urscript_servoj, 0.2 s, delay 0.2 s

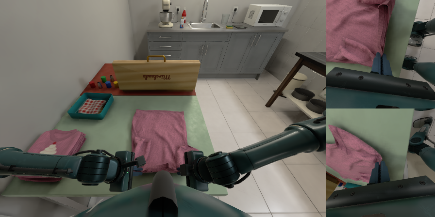R joints 79 41 -120 137 -150 58 21, 298 -67 850, 29 36 -89, -95 0 -31, 3. L joints 60 52 -101 139 32 -62 4, 298 92 849, 29 -36 -89, -95 -1 -31, 4. Torso joints 416. Base. Head 0 43. Camera 112 0 1349, 73 0 -68, 0 -100 0
servoj([1.3808, 0.7227, -2.0939, 2.3970, -2.6209, 1.0052, 0.3749]) # right
rq_move(247) # right
servoj([1.0466, 0.9105, -1.7556, 2.4211, 0.5579, -1.0879, 0.0700]) # left
rq_move(247) # left
set_torso([0.416])
set_base([0.000, 0.000, 0.0000])
set_head([-0.0013, 0.7517])

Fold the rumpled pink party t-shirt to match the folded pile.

servoj([1.2908, 0.7151, -2.1098, 2.3902, -2.7800, 1.0538, 0.4196]) # right
rq_move(246) # right
servoj([0.9650, 0.9089, -1.7867, 2.4116, 0.3802, -1.0817, 0.1046]) # left
